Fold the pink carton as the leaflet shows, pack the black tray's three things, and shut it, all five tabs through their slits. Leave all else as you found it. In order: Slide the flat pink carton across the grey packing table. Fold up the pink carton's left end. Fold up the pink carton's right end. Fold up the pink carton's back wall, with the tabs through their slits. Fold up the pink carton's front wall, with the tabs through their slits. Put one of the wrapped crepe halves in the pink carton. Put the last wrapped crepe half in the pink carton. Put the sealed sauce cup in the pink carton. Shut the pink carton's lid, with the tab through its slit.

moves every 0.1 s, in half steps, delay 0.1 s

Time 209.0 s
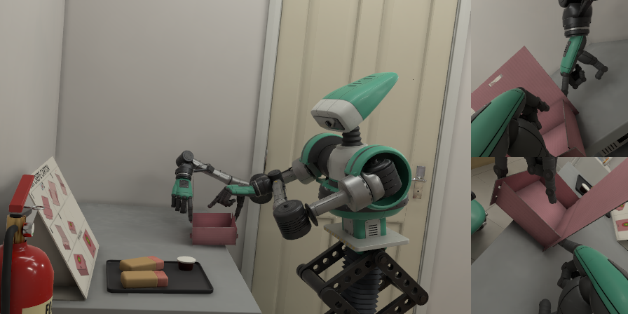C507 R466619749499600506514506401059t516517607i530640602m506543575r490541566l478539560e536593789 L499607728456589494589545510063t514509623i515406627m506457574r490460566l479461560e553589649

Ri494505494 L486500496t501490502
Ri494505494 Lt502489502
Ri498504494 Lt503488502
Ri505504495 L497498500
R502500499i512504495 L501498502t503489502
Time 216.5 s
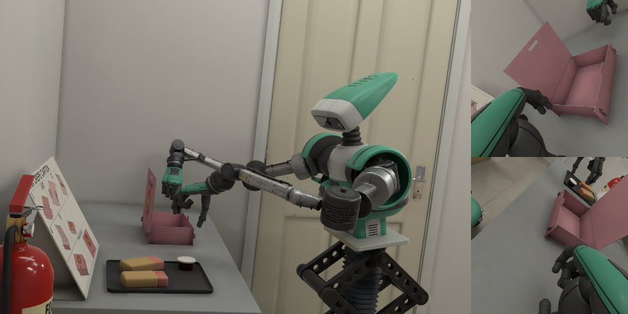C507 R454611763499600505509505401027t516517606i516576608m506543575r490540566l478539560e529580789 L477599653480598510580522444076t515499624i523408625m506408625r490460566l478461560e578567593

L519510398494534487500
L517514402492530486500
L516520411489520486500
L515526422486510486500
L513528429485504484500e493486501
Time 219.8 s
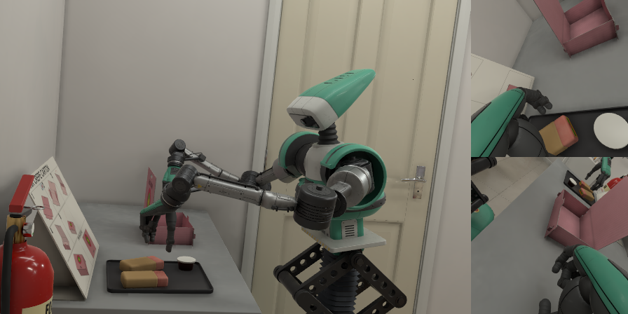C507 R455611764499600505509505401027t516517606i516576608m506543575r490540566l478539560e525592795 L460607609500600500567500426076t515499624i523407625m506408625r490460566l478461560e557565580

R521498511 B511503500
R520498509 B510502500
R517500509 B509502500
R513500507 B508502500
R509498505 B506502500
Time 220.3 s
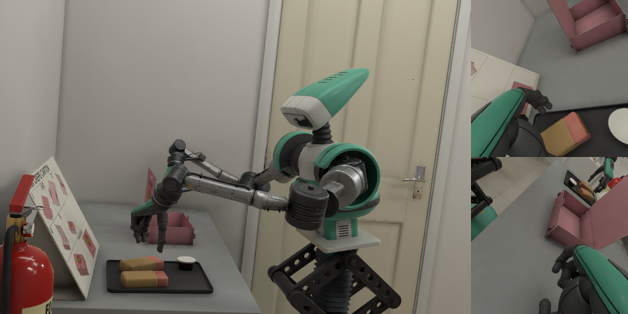C507 R454611764499600504509505400027t516517606i516576608m506543575r490540566l478539560e524593795 L455607607500600500567500426076t515499624i523407625m506408625r490460566l478461560e552565578

R508498504 B504501500
hold
hold
R501500502
hold
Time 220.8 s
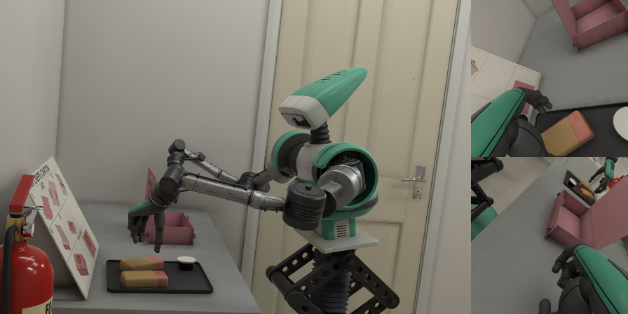C507 R455611764500600504509504401027t516517606i516576608m506543575r490540566l478539560e524593795 L455607606500600500567500426076t515499624i523407625m506408625r490460566l478461560e551565577

hold
L496516498t500497500i500504500m500502500
L493534498t500495501i500504501
L494542499t501484501i500509501m500507500r500500498l501500498
L497538500t500497500i500503500m500501500r499500500l501500500
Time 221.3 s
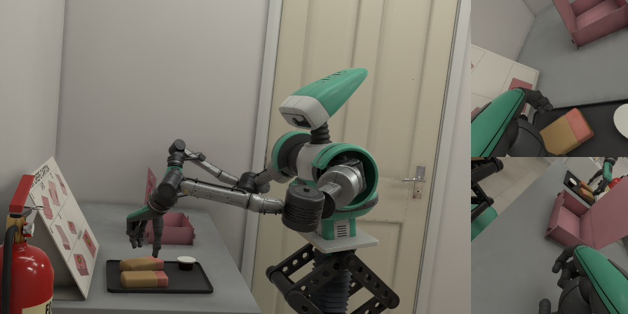C507 R454611764500600505509505401027t516517606i516576608m506543575r490540566l478539560e524593795 L453613606500600500567500426061t515489625i523414626m506413625r490460565l479461559e550567578

L499536498t500489500i500506500m500505500r500500499l500500499
L500534500t499506499i500497500m500499500r500500501l500500501
L502522499
hold
hold
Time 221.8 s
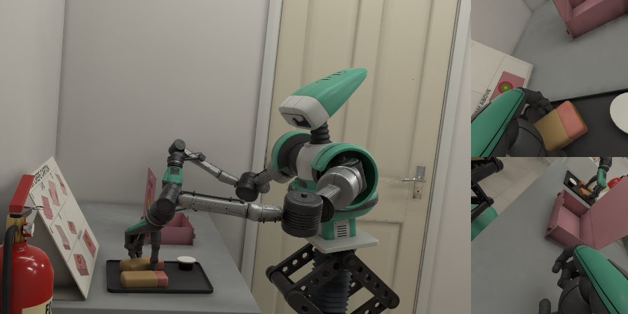C507 R454611764500600505509505401027t516517606i516576608m506543575r490540566l478539560e524593795 L453619606500600500567500426066t514493624i523412626m506412625r490460566l479461559e550570579

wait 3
Lt501493500i500504500m500506500
Lt501488500i500510500m500511500
Lt500487500i500510500m500512500
Lt500489500i500511500m500499500
Lt500498500i500500499m500501500
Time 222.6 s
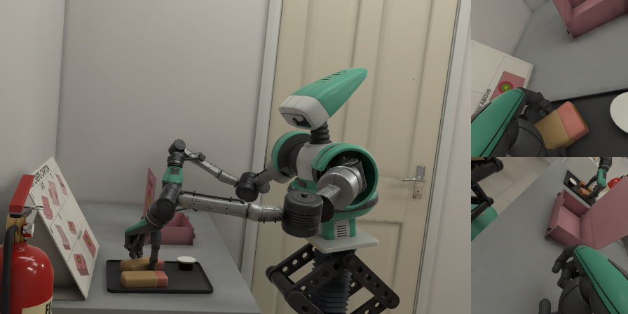C507 R454611764500600505509505401027t516517606i516576608m506543575r490540566l478539560e524593795 L453619606500600500567500426053t515487625i524420626m507419626r490460566l479461559e550570579

Lt501493499i500501499m500504499r500499498l500500498
Lr500500497l501500497
Lt501493499i500504500m500505499r500500497
Lr500500497l501499497
hold
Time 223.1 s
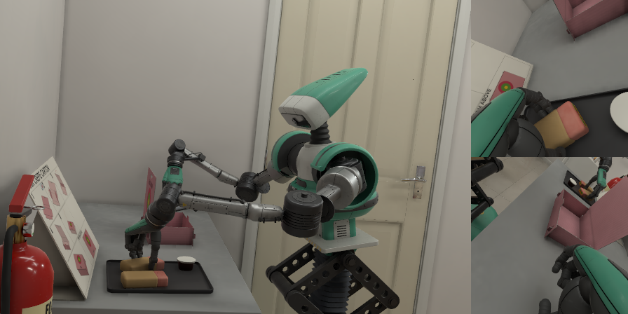C507 R454611764500600505509505401027t516517606i516576608m506543575r490540566l478539560e524593795 L453619606500600500567500426053t515486624i524419625m507419625r490460561l479460555e550570579

Lr500500497l500500498
L501488502r500500497l500500498
L501466502
L500438500507500505500
L503416500513500510500t501492500i499503500r500499499l500499499
L514418517514492514500e533480477
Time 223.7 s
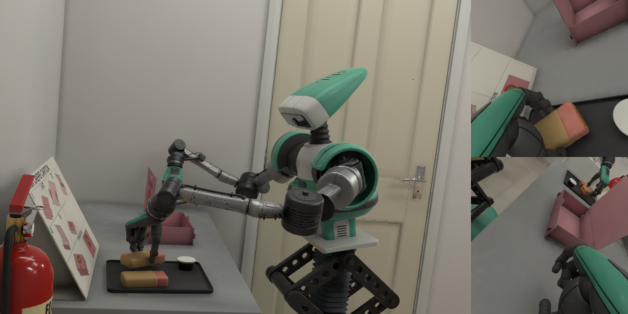C507 R454611764500600504509505401027t516517606i516576608m506543575r490540566l478539560e524593795 L453608606496600504567506426053t515487624i524419625m507419625r490459559l479460553e552568577

L527436550511482514500e549480472
L538462577507472509500r499499499e550484473
L543482593505466503500
L544496601504466502500
L542498602502466503500
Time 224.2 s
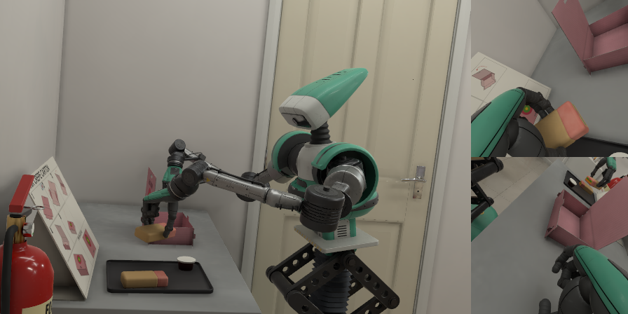C507 R455611764500600504509505401027t516517606i516576608m506543575r490540566l478539560e524593795 L461599623487599508581515443053t516486625i523419626m507419625r490458558l478459552e563564571

L544500601501466502500
L543498603503464500500
L535498605503464500500
L520500606501462502500
L506498607501462502500t499493499e405520560
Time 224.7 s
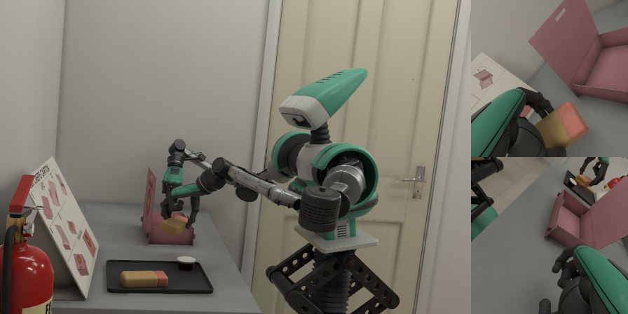C507 R455611764500600505509505401027t516517606i516576608m506543575r490540566l478539560e524593795 L471599650484599504594517471053t516486625i523419626m507419625r490458558l478459552e553567576

L493498607502464503500e396516577
L485498606502464503500e395514596
L480500607501464502500e399512611
L477498607501464502500e409506623
L479498606501464502500e423502632
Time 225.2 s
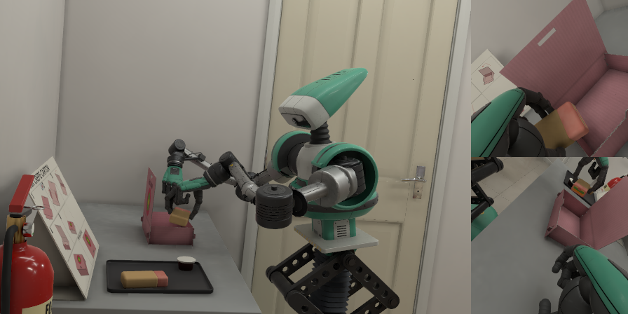C507 R454611764500600505509505401027t516517606i516576608m506543575r490540566l478539560e524593795 L468599678481598499598519504053t515487624i523419626m507419625r490458558l478459552e527570602

L477502603500470500500e442500630
L469504596500478497500e459496622
L463508585502486493500e472494604
L460510572504494492500e482478583
L466508550504500492500e488472553
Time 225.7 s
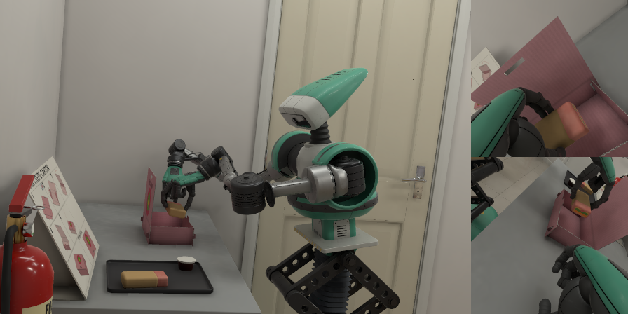C507 R455611764500600505509505401027t516517606i516576608m506543575r490540566l478539560e524593795 L460600703485599495595516526053t515487624i523419626m507419625r490458558l478459552e516568632

L483502524e495480522
hold
hold
hold
hold
